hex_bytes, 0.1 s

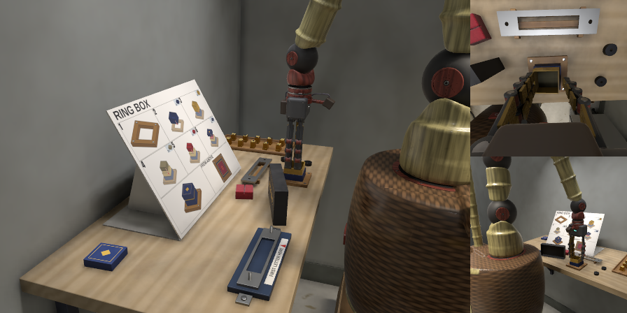R 175 377 1007, 1 100 0, 31 0 95, 56. Camera 444, 0 35 94, 100 -1 0

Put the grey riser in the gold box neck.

8007FD7E8800800800940
